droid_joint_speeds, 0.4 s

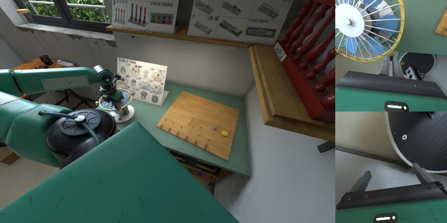R joints -52 11 -5 79 7 -26 44, -82 -305 435, 0 1 -100, 64 77 1, 110. L joints 78 123 -95 126 -94 74 23, 227 600 967, 0 0 -100, 34 -94 0, 9. Torso joints 679. Base. Head 46 49. Camera 102 56 1468, 46 47 -75, 72 -70 0

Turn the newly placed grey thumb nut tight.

[0.00, 0.00, 0.00, -0.01, 0.00, 0.00, 0.00, 0.00, -0.05, 0.00, 0.02, 0.00, 0.01, -0.03, -2.22, 0.91, 0.002, 0.000, 0.000, 0.000, 0.00, 0.00]
